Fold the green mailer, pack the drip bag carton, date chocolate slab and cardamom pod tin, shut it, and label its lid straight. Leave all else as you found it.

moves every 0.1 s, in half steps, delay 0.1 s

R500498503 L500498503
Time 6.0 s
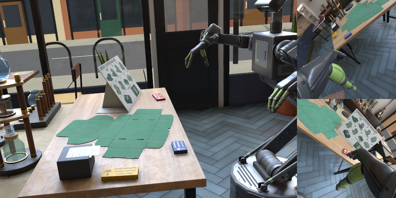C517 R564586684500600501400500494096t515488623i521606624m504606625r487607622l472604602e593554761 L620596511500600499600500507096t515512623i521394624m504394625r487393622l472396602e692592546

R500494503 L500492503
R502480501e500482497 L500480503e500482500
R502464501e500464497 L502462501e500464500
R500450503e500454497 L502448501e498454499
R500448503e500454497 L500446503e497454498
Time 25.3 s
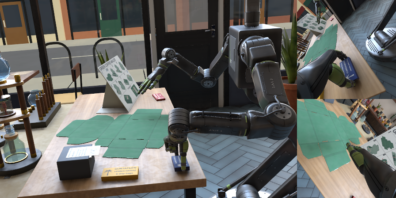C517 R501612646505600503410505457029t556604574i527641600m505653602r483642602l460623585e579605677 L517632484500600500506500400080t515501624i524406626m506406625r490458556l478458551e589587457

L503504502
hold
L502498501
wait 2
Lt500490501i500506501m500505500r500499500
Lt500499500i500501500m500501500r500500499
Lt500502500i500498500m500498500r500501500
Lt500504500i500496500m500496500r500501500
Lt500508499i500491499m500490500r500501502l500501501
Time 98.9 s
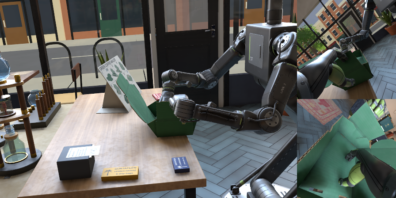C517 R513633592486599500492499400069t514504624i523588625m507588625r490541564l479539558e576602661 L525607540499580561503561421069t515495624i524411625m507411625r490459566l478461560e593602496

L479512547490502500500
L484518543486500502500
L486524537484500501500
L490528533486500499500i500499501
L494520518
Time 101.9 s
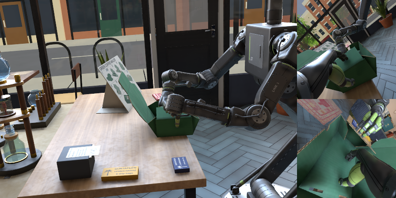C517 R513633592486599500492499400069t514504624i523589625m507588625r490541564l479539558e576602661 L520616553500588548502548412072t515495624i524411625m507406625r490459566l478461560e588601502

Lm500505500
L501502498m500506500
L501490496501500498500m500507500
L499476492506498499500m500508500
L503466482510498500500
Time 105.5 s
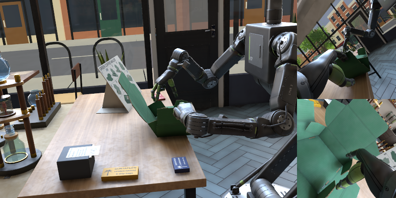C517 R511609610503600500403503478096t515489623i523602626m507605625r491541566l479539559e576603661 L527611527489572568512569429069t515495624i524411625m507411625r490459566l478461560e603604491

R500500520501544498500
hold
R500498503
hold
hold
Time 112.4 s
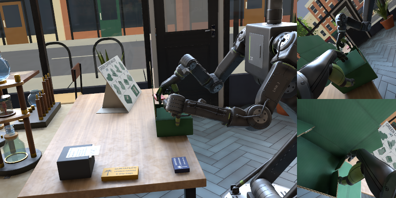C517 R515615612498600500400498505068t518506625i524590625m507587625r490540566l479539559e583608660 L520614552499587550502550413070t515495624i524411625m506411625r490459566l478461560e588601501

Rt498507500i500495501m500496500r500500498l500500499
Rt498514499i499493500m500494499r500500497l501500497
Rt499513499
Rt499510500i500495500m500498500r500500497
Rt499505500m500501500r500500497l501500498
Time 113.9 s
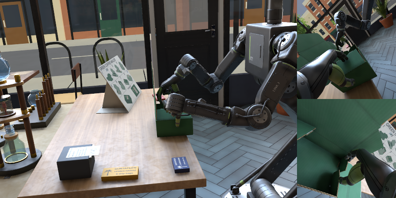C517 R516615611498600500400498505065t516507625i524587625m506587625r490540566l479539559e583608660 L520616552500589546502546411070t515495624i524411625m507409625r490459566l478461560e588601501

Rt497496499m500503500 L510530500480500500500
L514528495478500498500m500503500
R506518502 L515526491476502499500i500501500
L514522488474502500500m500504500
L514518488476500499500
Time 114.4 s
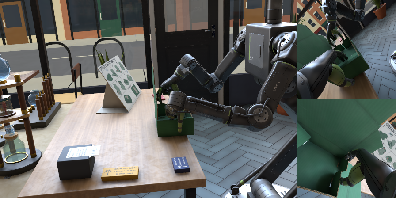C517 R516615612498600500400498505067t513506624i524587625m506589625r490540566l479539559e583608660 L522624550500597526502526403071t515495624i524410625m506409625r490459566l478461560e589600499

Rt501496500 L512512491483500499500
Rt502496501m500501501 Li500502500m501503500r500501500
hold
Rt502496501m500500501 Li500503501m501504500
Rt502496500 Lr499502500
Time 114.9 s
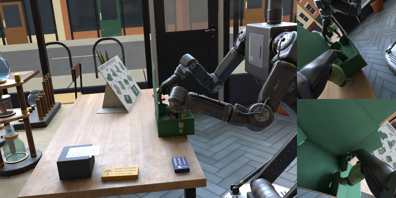C517 R516615612498600500400498505067t514506625i524587625m506589626r490540566l479539559e583608660 L523624549499598519502519402071t515495624i524410625m507410625r490459566l478461560e589600498

Rt502496500m501500500
Rm501500500 Li500503500
hold
Rm500499500 Lm500503500
Lt500498500i500501500
L507510513498498496500t500495500i500499500m500501500r501500500
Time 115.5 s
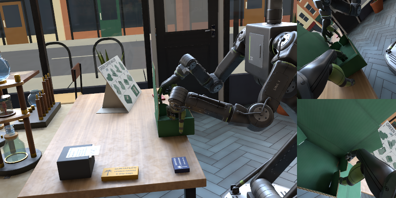C517 R516615612498600500400498505067t515506625i524587625m507588626r490540566l479539559e583608660 L523624549499598519502519402070t515495624i523411626m507411625r489460566l478461560e589600498

L510506536498496496500m499500500
L509506540t500495500
L506506522498498499500t500496500
Rm499499500 L503510510488500499500t500496500
L502516504477500497500t500496500
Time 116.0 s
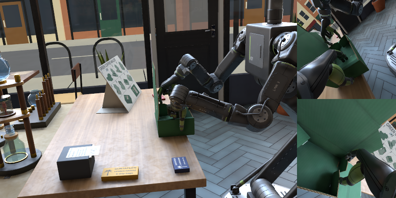C517 R516615611498600500400498504067t516506625i524587625m507588625r490540566l479539559e583608660 L524624555499598518505518402064t515489624i524410626m506411625r491460564l478461560e589601500

L500516503480500497500t500496500m501500500
L502514501490500497500
L503510500480500497500t499497500
Rt499497500m500501500 L504510498460500497500t499500500m500501500
Rm501501500 L501512498455500496500t500495499i500503500m500504500r500500501l501499499
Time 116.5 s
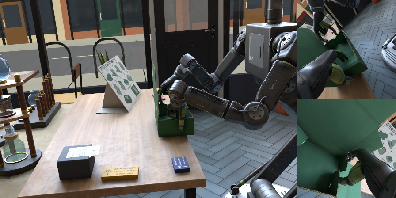C517 R516615612499600500400499505066t516506625i524587625m506587625r490540566l479539559e583608660 L524626555500600497504497400059t515484624i523410626m507411625r490460564l478461560e584597501

L500510500461500498500l501499498
L502508501471500498500t500495499i500504500m500504500r500500499
L502506501478500498500t500496500i500504500m500504500l500500498
L500504500481500498500t500496500
Rm500502500 L501502498483500499500t500496500i500503500m500503500
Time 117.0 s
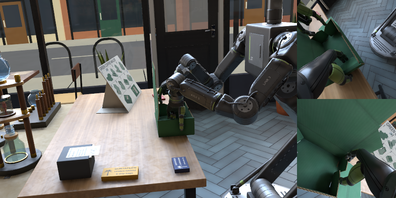C517 R516615612499600500400499505066t515506624i524587625m507587625r490540566l479539559e583608660 L524629554502595468504468405049t515479624i523414625m507416625r491460564l479461558e578594506

L501500498489500501500i500503500m500504500
L501498498t500495500i500504500r499499499
L501498496t500494500i500504500m500505500
L501498496t501492499i500505500m500506499l500500499
Lt501492499i500506500m499507499r500500499
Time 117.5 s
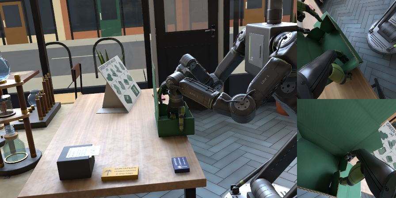C517 R516615612499600500400499505066t515506624i524587625m507587625r490540566l479539559e583608660 L524629552502592462504462408040t515474624i524418626m507419625r490459563l479461557e578593506

Rm500502500 Lt500492498i500507499m499508498
Lt500492498i499507499m500508499r500500499
Lt500491498i499507499m500508499
L502500501t500490498i500505500m500507500l501499499
Rm500502501 Lt500489498i500505500m500506499r500499499
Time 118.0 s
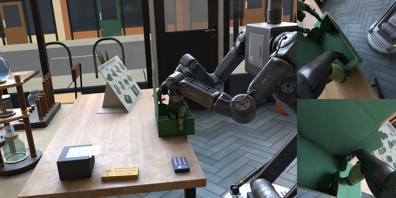C517 R516615612499600500400499505066t515506624i524587625m506588625r490540566l479539559e583608660 L524629552502593462504462408027t516468622i523426625m506426624r490459562l478461556e578593505

Lt501488496i500505499m500507498
Rt500497499 Lt501486496i500506499m500507498l500500499
Rm500501501 Lt501485495i500506498m500507498r500500499
Rt501497500 Lt501484495i500505499
Lt501483494m500505499r500500499
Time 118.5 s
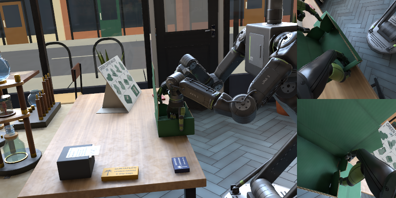C517 R516615611498600500400498505066t515506623i524587625m506587625r490540566l479539559e583608660 L524629551502592462504462408015t515464622i523433624m506434623r490458561l479460555e578593505

Lt502481493i499503500m500505499r500500499
Rt501498500m500503500 Lt502480493i499504500m500505499l500500499
Lt502479492m500506499
Lt502477491i500505499r500500498
Lt502476490i500505499m499505499
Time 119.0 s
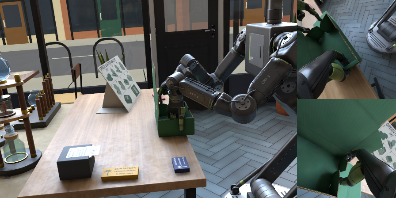C517 R516615611498600500400498505066t515506624i524587625m506587625r490540566l479539559e583608660 L524629551502592461504461408009t515462622i522437624m506438623r490458561l478460554e578593505

Rt500498501 Lt503475489i500507498m499505498
Lt503475488
Lt503474488l501499499
L500500510t502481492i499504499m500504499
L500500513t500494499i500501500m500501500r500500499l500501500
Lt500501500i500498500m500499500r500500501l500501501
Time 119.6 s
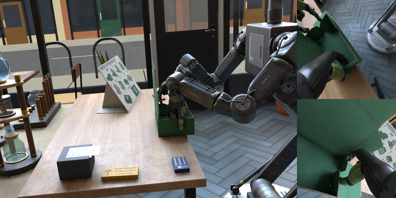C517 R516615611499600500400499505066t515506624i524587625m506588625r490540566l479539559e583608660 L524629551502592461504461408007t515462623i523440623m506440623r490457560l479459553e578593505

L500498513t500503500i500496500m500496500r500500501
L500494513t500505499i500494500m500493500
L501486511504500501500t500512500i500488501m500488501r500500502l500500502
L501476508513500500500t500513501i501486502m500487502l500500503
L502474501534500501500t500512501i501487502m500492502l500500503
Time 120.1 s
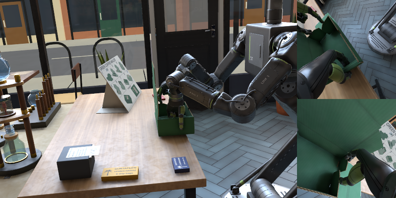C517 R516615612499600500400499505067t515506624i524587625m506588625r490540566l479539559e583608660 L524626553502594467504466406033t515476624i523427625m506427624r490457562l478460556e578593505

L502478494554500502500t500508500i501493501r500500502
Rm500500501 L503490490567500501500t500501500i500501500m501501501l500500502
L500500490567498501500t500497501i500507500r500501501
Rt501498500 L499514492544498501500t500496501m501502500r500501501
L500522497519498502500l501500501
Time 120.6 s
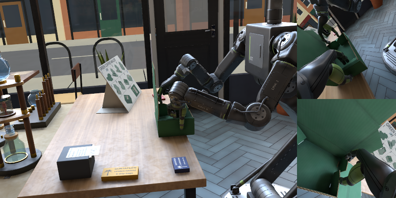C517 R516615612498600500400498505066t515506624i524587625m506588626r490540566l479539559e583608660 L524624554500598517504517402039t515480625i524426626m507425626r490458563l478460558e589600499

Rm501500500 L502526501497500500500m500502500
L502530501485500496500t500496499m499502499r500502504l501501501
L502528501481500495500t500491498i499503499m499504499r500502503l500500499
L502524501482500494500i499504499r500501501l500500497
Rt500496500 L502522501489500494500t500493499r500501500l501500497
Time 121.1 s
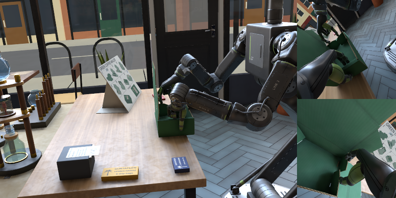C517 R516615612498600500400498505066t516507624i524587625m507588626r490540566l479539559e583608660 L524626554498600508504508400034t515478624i523429625m506428625r490458559l478461558e588599500

Rm499499499 Lt500495499i500502500l501499498
Lt500496499i501500500m500499500l501499498
Lt500497499i500499500r500501503
L502516497498498496500t500493499i500500501m501500500r500502504
L504508495495498496500t501484497i499505499m500505499
Rt499496500 L504502495491500495500t502475494i499511498m500510497r500501502l500500499
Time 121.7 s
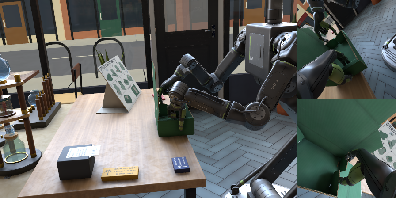C517 R516615612499600500400499505066t515507624i524587625m506587625r490540566l479539559e583608660 L524626554498600505504505400035t515478624i524429625m506428625r490457557l479460555e587599500

L502498494488500496500t503472491i499513496m499511496r500501500l500500498
L502496494485498496500t503472491i499512497m499510497r500500499
Rt500497501 L502496494485498496500t503472491i499509498l500499498
Rm500500501 L501496496488498499500t502474491m500505500r500500499l500499498
Rt500498501 Lt502475491i499509498m500506499
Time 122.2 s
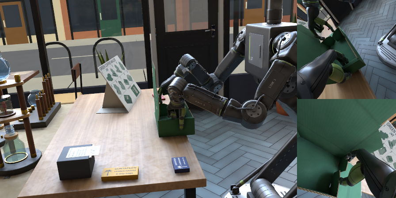C517 R516615612499600500400499505067t515506624i524587625m506587625r490540566l479539559e583608660 L524626552501600493504493400016t516469623i523438623m505438622r490456557l478460553e584597500

L500496500498498499500t502476491i499509498m500507499
Lt501476490i499509497m500507498
L502498501t501475490i499508498r500501500l500499499
Rt501498499m500501500 Lt501474489i500507498m500505498
Lm500504499
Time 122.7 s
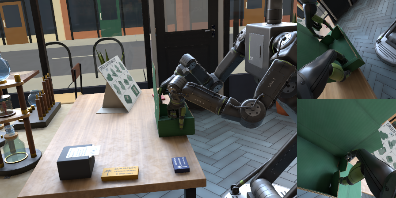C517 R516615611499600500400499505066t514506625i524587625m506587626r490540566l479539559e583608660 L524626552501599489504489401005t516465623i522445623m506444622r490456556l478458551e584596500

L500500503
L500502503
Rt501498500 L500506503t501474488
L500510503t501473488
L502514501
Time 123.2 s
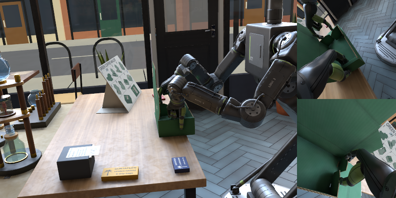C517 R516615612498600500400498504067t515506624i524587625m506588625r490540566l479539559e583608660 L524626552500599489504489401004t516465624i523446623m506445622r490456556l478458551e584596500

L502518501
Rt501498501 L502520501i499504499m500502500
Rm501499500 L502522501t501474489
Lt502474489i498506498m500504498
Rm500499500 L502522501
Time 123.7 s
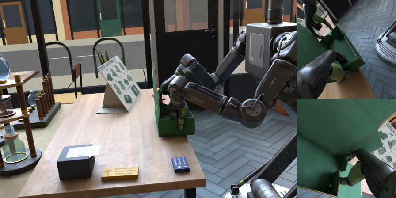C517 R516615612498600500400498505065t515507625i524587625m507588625r490540566l479539559e583608660 L524626552500599489504489401004t516465624i523446623m506446622r490456555l478458551e584596500

hold
Rt501496500 Lt502474489
hold
Rt500496500
hold
Lt501481493i500504498m500503499
Lt500494499i500501500m500501500
Rt499496500 Lt500501500i500499500m500499500
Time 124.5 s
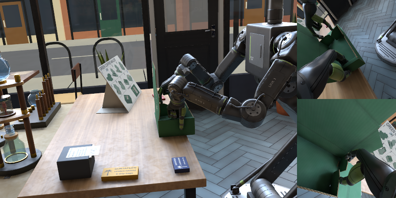C517 R516615612499600500400499505065t516507625i524587625m506587625r490540566l479539559e583608660 L524626552500599489504489401004t516466624i522446623m506446622r490456555l478458551e584596500

Lt500503500i500496500m500496500
Lt500505499i500494500m500493500
Rt500496500 L502518497t499513499i501481502m500482502r500502507l501502503
Lt499514499i501484502m500484503r500502508l501502506
Rm500501500 L504516495501500496500t499510500i501488502m500488503r500502513l501502504
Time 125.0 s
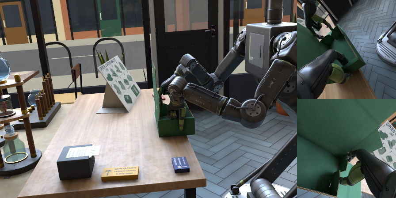C517 R516615612499600500400499505066t515507624i524587625m506587625r490540566l479539559e583608660 L524627553499600490505490401033t515479624i523431625m506431624r490458555l478460553e584597500

Lt500502501i501496501r500502514l501501505
Rt499496500 Lm500498501l501501504
Li500499500r499500511
L500514490502498497500r499500510
L502508491504498498500l500500501
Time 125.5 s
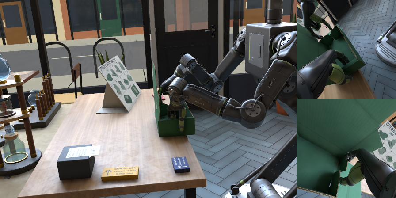C517 R516615612499600500400499505066t515506624i524587625m506587625r490540566l479539559e583608660 L524628553500600491504491400040t515481625i524426625m506426625r489458569l479461559e584597501

L502506494507498498500r500500507
L502508494510498497500r500500505
L502508491511500499500r501501504
L502508491510500497500r501501503
Rt501496500 L502502491r501502502
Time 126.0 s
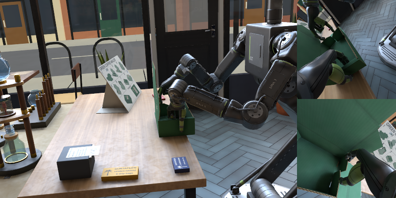C517 R516615612499600500400499505066t514506624i524587625m506587625r490540566l479539559e583608660 L524627554500600498503499400040t515481625i524426625m506426625r490457571l479461560e586598500

L502492491r500503501
Rt501497500 L502482491r500503500
L502476491r500503498
L502482494r500503497
hold
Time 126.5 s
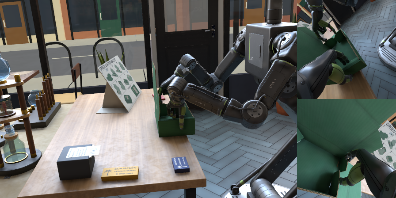C517 R516615612499600500400499505067t515505624i524587625m506587625r490540566l479539559e583608660 L524623552501600499504499400040t515481625i524426625m506426626r490460572l479461560e585597499

Lr501502497
Rt500498500 Lr501502496
Lt500494500i500505500m500506500r500499495
Rt500499500m500502501 L502504501496500499500i500502500m500501500
L502506501492500501500t500494500i501500500
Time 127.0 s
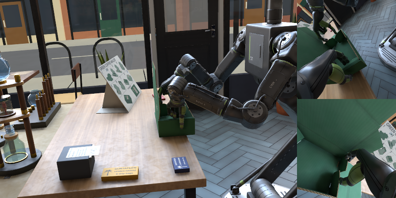C517 R516615612499600500400499505067t515505624i524587625m506587625r490540566l479539559e583608660 L524624552501600498504498400034t515477625i524428626m506428626r490461566l479461560e585597499

L502506501490500500500t500495500i500498500r500499500
L500506500490500500500t500495500
Rt500499500m500502500 L501506498493500499500t500495500
L501504498494500501500t500495500
L501504498t500499500i500501500m500501500
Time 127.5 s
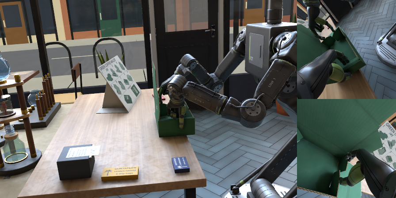C517 R516615612498600500400498505067t515506624i524587625m506587625r490540566l479539559e583608660 L524624552501600491504491400030t516471625i524426626m506426625r490460565l479461560e583596500

Lt500494498i500505499m500505499r500500499l500500499
Rt500499500 Lr500499498l500500498
Lt500493498m500505499l500500497
Rt501500501 Lt500492498i499504500m500505499r500500497
L501502498t500491498i499504500r500500497l501499498
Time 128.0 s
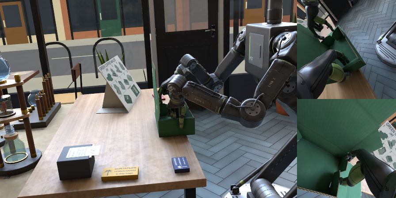C517 R516615612498600500400498505067t515506624i524587625m506588625r490540566l479539559e583608660 L524625552501600490504490401027t515470624i524428625m507428625r490459563l478461557e583596500

L501504498t501490498i499505500m500505499l501499498
L500506500t501490497i500505499m499505498r500499498
L500510500t501489497i500506499m499506498r500500498l500499498
L502514501t501488496m499506498r500500498
L500518500t501487496i499506499m500506499l500500498
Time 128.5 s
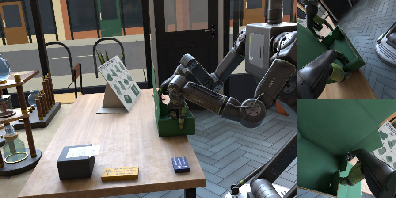C517 R516615612499600500400499504066t515507624i524587625m506588625r490540566l479539559e583608660 L524625552500600490504490401022t515468624i524431625m506431624r490458559l479459554e584596500

L501522498t501485496r500500499l500500499
Rm500500501 L501526498t501483495r500500499l500500499
Rm500499500 L501528498t502482494l500499499
L502530497i500504499m500504499r500501500l500499499
L502532497t501481494r500501500l500499499
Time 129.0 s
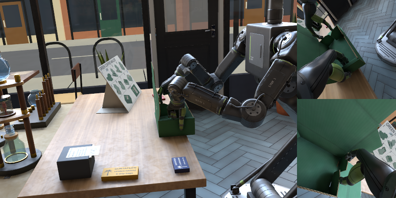C517 R516615612498600500400498504065t515507625i524587625m506588625r490540566l479539559e583608660 L524627552499599490504490401019t516469624i523435624m506435624r490456556l478459552e584596500

Rt500498500m500499500 L502532497t501481494
hold
hold
Rt500497500 L504528495t501481494
L502520494508496493500t500491498i500501500m500501500r500500501
L502510494514498495500t500501500i500499500m500499500
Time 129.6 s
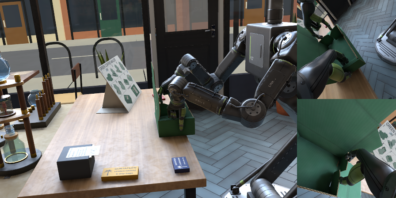C517 R516615612499600500400499505065t515507624i524587625m506587625r490540566l479539559e583608660 L524627553499599489503489401017t516469624i523436624m506437623r490456555l478458551e584597500

L502500491522498497500t500502500i500497500m500497500
Rt499497500m500501500 L503492490532496497500t500504500i500496500m500496500
L501488488537496498500i500497500m500497500
L501488488536498500500
Rm500502500 L501492493533500500500r500500499
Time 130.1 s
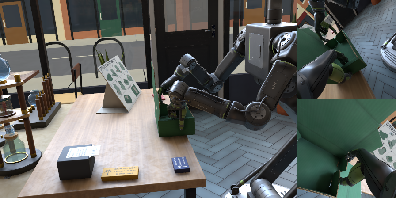C517 R516615612499600500400499505066t514506624i524587625m506586625r490540566l479539559e583608660 L524625552500599512504512401028t515474624i524431624m506432624r490456556l478458551e589600498

Rm500502500 L500494497530500500500
Rt501499500m500502500
Rm501502501 Lm500501499
Rm501502501 L502498501502500501500
Rt501499501
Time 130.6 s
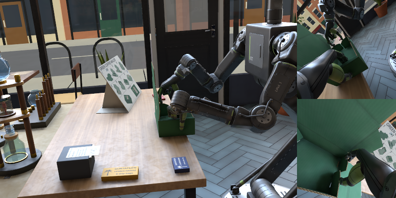C517 R516615612499600500400499505066t514506624i524587625m506587625r490540566l479539559e583608660 L524624552499596528504528404028t515475624i524431624m506431623r490456555l478458551e591601498

Rm500503501
Rt501500501 Lt500495500i500502501m500497502r500504511l501503508
hold
Rt502499500m500502500 Li500497501m500497502
Lt499496500
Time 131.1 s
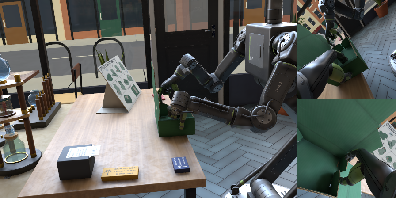C517 R516615612498600500400498505066t515506625i524587625m506588626r490540566l479539559e583608660 L524624551499596529504529404026t516471625i524431626m506429625r490460564l479461558e591601498

Lt500494498i500504499m500503499r500500501
Lt501482494i499513497m500509497r500499498l500499498
Lt503471488i498520495m499516495r500500497l501500497
Lt504468486m499514495r500500497l501499497
Lt504468486i498513496r500500497l501499498
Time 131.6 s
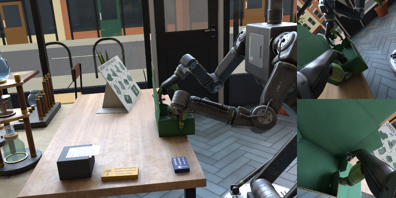C517 R516615611499600500400499505067t515506624i524587625m506588625r490540566l479539559e583608660 L524624551499596528504528404011t515465623i523439624m506438622r490459563l479461557e592601497

Rt501500500 Lt504469485m500505498l501500498
Li499507497m500504499r500500497l500500498
Lt504470485i499508497m500505499r500500497l500500498
Rt500501501 Ll500500498
Li499509497r500499497l500499498
L501502508t503470485l500499498
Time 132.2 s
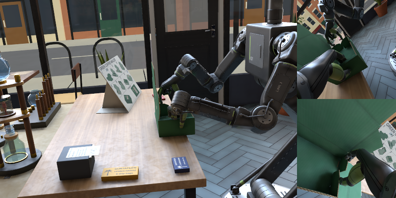C517 R516615611498600500400498504067t515506624i524587625m506588625r490540566l479539559e583608660 L524624550499596528504528404005t516462623i522442623m506442622r490459559l479460554e592601497

Rm499501500 L501506506504500498500r500499497l500499498
L501510506
L502514504t503471485l500499499
Rt501500500 L501518506r500500498
Rm500499500 L501524506502498497500
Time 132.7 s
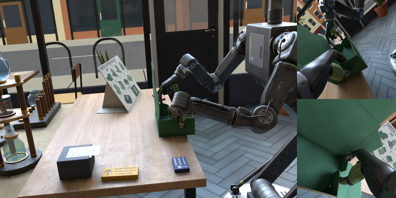C517 R516615612499600500400499504066t515507625i524587625m506589625r490540566l479539559e583608660 L524624550498596529504530405004t515461623i522442623m506442622r490457558l478458551e592602497

Rt501499500m501499500 L501526506t504472486i499511496m500507497
Rm501498500 L501528506
L502528507499500494500
hold
Rt501498500
Rt501497500
hold
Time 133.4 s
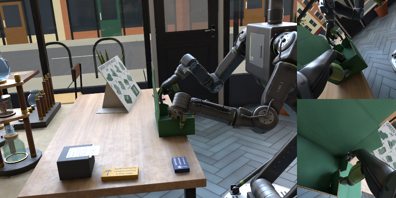C517 R516615612499600500400499504065t515508624i524587625m507587625r490540566l479539559e583608660 L524624550497595530503530405004t516461623i523442624m506442622r490456558l478458551e592602497

Rt500497500
hold
Lt502478491i498508497m499505498r500501499
L502520504t501492497i499503499m500502499r500500499
L502514504t500501500i500499500m500499500r500500501
R500514503m500501500 L502506504t500503500i501497500m501497500r500499500
R503510502 L502500504496498495500t500505500i501495500m500495500r500500501
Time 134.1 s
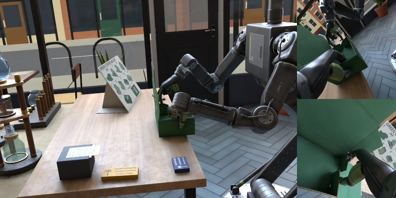C517 R516615612499600500400499505066t515506624i524587625m506586625r490540566l479539559e583608660 L524624550498595530504530405008t516464623i523440624m506440622r490456557l478458551e592602497

R503506502 L502498504t500510501i501492501m500492502r500502503l501502502
R503502502 L502496504498500499500t500510501i500494501r500502505l500501503
R503500502 Lt499507501i500497501m500497502r500504507l501502505
R504498501 Lt499502501i500499501m500500501r500502506l500501503
Lr500501504l501502503
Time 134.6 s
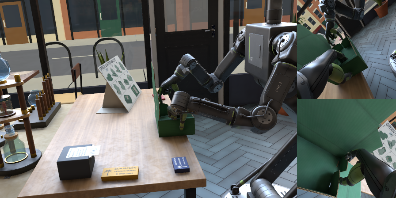C517 R516615612498600500400498505067t515506624i524587625m507588625r490540566l479539559e583608660 L524624551499596529505529404026t515474624i524433625m506433624r490459564l479460556e592602497

Lr500501504l500501503
Lr500501504
hold
R502498501 Ll500500501
R502496501t500500501 Lm500499501
R502494501
